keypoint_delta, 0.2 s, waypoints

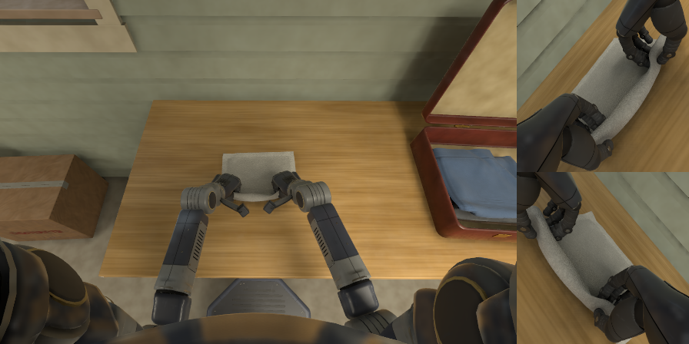R 74 739 336, -1 100 0, -38 0 93, 8, tips 16 40 120, 21 60 123, 4 66 124, -12 64 121, -28 66 109. L -85 739 328, 0 100 0, -37 0 -93, 13, tips 15 -36 123, 21 -63 124, 4 -65 125, -12 -61 122, -28 -63 109. Base. Head 1 60. Camera 1560, 0 87 50, 100 0 0

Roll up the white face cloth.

R500500500498500505502500496t500500501i500499501m500499501r500499500l500498500 L500500500498500496502500504t500503501i500499500m500500500r500501500l500500500 E500499
